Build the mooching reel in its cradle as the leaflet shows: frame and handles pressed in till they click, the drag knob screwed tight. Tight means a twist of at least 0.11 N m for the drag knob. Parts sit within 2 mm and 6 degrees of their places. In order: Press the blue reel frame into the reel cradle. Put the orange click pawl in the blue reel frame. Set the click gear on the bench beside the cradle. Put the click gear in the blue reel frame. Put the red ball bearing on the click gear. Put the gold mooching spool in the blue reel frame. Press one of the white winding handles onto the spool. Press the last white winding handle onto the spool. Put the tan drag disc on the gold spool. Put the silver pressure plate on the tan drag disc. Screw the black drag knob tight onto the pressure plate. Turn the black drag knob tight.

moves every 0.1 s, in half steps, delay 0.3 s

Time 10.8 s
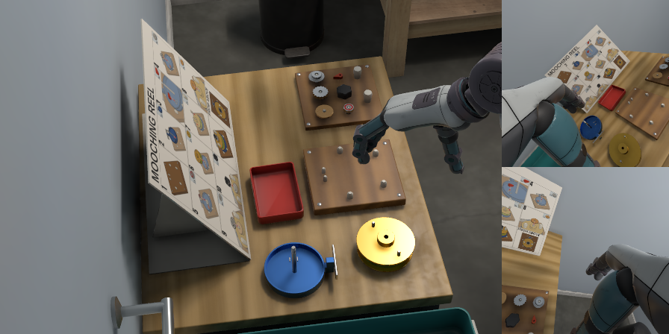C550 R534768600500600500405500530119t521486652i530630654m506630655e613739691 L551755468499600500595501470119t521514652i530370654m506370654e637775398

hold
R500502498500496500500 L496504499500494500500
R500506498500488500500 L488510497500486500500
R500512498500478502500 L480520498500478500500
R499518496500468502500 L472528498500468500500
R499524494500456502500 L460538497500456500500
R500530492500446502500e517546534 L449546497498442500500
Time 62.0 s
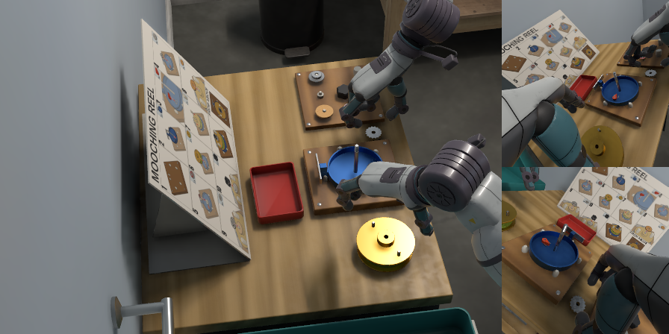C550 R547820547501600495404499473031t524523636i524593637m508555593e593768671 L546799474506599511585501448119t521514652i530371654m506370654e646802399

R500514498t500501500i501495500
Rt500503500i501495500
Rt500505500i500495500
R500498502i500495500
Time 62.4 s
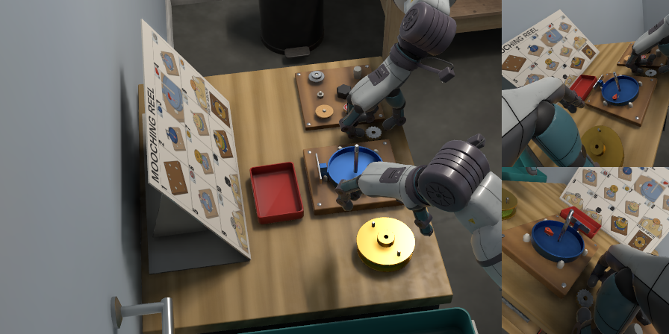C550 R547827546501600495404500473024t524526633i525587635m508555593e593772671 L546799474506599511585501448119t521514652i530371654m506370654e646802399

Rt500504500i500495500
Rt500503500i501495500
Rt500503500i500501500
Rt500499499i500499499
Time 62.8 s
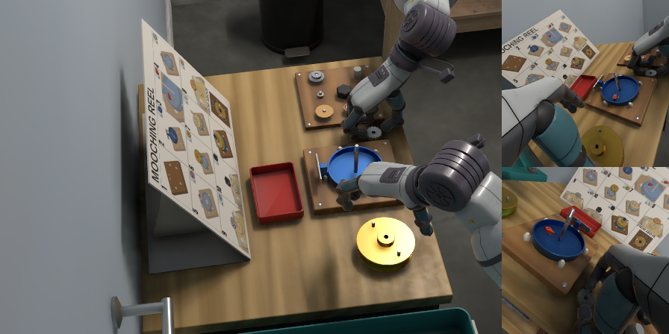C550 R547827547501600495404500473016t524531633i526581635m508555593e593773671 L546799474506599511585501448119t521514652i530371654m506370654e646802399

Rt500502498i500496498m500500498
Rt500504498i501493498m500499496
Rt500506498i501493498
Rt500507498m500500496
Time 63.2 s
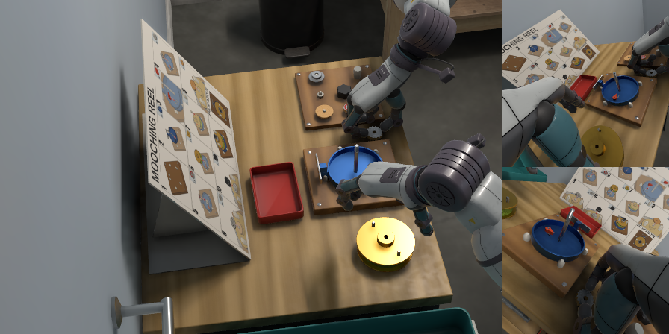C550 R547827547501600495404500473014t524533633i526580635m508555592e593773671 L546799474506599511585501448119t521514652i530371654m506370654e646802399

Ri501492497m500500496
Rm500500496
Rm500500496
R500496500
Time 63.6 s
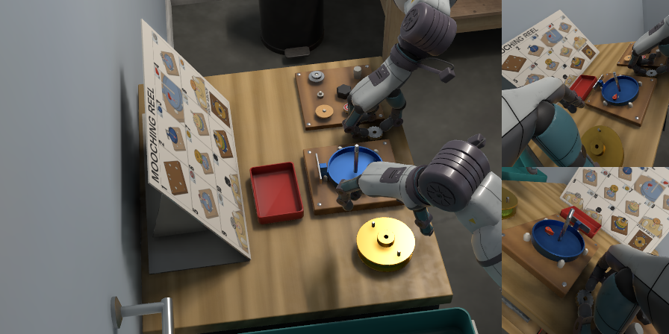C550 R547827547501600495404500473013t524533634i526580636m508554587e593772671 L546799474506599511585501448119t521514652i530371654m506370654e646802399

R500488500m500500496
R500478498t500505497i501493497
R500468498t500502498i501495498m500501497
R498456491500498500500m500501499
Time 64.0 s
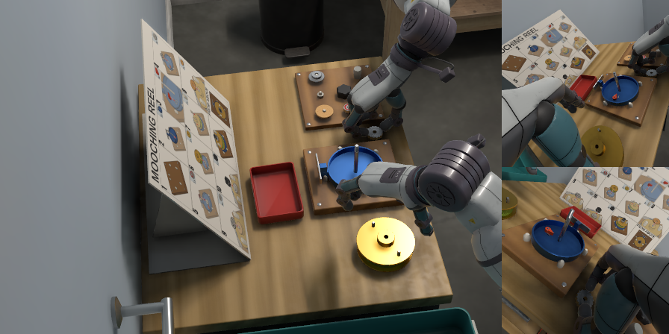C550 R547827547501600495404500473013t524533634i526579636m508554583e593772671 L546799474506599511585501448119t521514652i530371654m506370654e646802399

R492446482500494500500m500501501e495466487
R484434462500488500500e488460471
R474422439500480500500e481456453
R469422426500478500500e477460438
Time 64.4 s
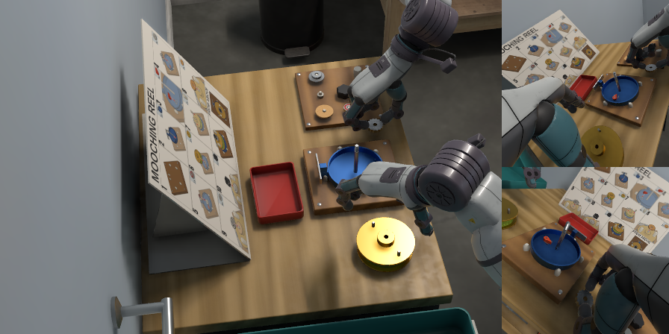C550 R547819546501600495404500472013t524533634i526580636m508555580e593769671 L546799474506599510585501448119t521514652i530371654m506370654e646802399

R468428421500478500500e476466431
R471452426500482500500t500503498e479482438
R475476437498488502500t500502498e482492443
R479496453498492502500m500500499e486502458
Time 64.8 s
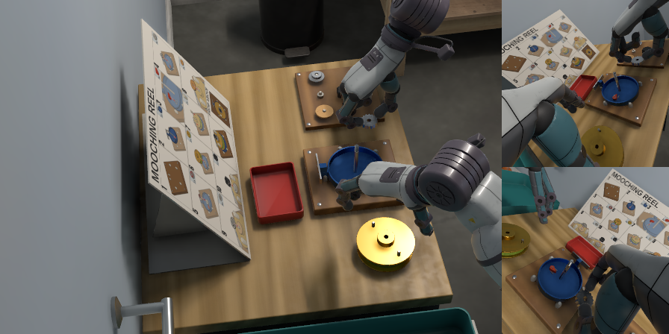C550 R542804533502600496409500459014t524533634i526579636m508555581e589760661 L546799474506599510585500448119t521514652i530371654m506370654e646802399

R485504464t500504498i501494497e490504469
R489506475i501493497m500500498
R494506482
R496504489i501494497
